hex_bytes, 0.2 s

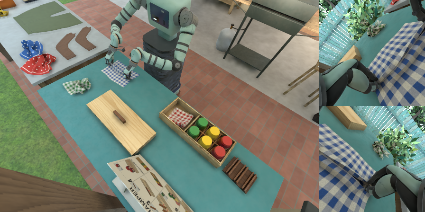R -335 842 950, 0 100 -1, -72 -1 -70, 0, tips 13 35 103, 17 47 105, 3 48 104. L -183 844 811, 0 100 0, 70 0 72, 0, tips 13 -28 105, 17 -41 105, 4 -40 105. Base. Camera 1646, 6 83 55, 100 -7 0

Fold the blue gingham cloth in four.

7FD81D7568057FE7ECFFF8008008008008008008008008007F57CD7567FA7FC7E4FF9800800800800800800800800800800800800
